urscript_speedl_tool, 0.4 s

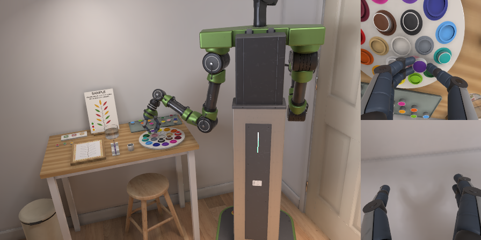R 703 590 2180, 20 13 97, 3 -99 12, 126, tips 0 -75 146, 12 74 147, -12 74 147. L -242 885 1898, 0 100 1, -92 0 -40, 21, tips 0 19 144, 12 -19 146, -12 -19 146. Base. Camera 1746, -3 40 92, 100 7 0

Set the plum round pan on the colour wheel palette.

speedl(in_tool([-0.001, 0.000, 0.000, 0.00, 0.00, 0.00]), a=5) # right
rq_move(0) # right
set_thumb([0.000, 0.000, 0.000]) # right
set_index([0.000, 0.000, 0.000]) # right
set_middle([0.000, 0.000, 0.000]) # right
speedl(in_tool([0.206, -0.049, -0.001, 0.00, 0.00, 0.00]), a=5) # left
rq_move(242) # left
set_thumb([0.000, 0.000, 0.000]) # left
set_index([0.000, 0.000, 0.000]) # left
set_middle([0.000, 0.000, 0.000]) # left
set_base([0.000, 0.000, 0.000])
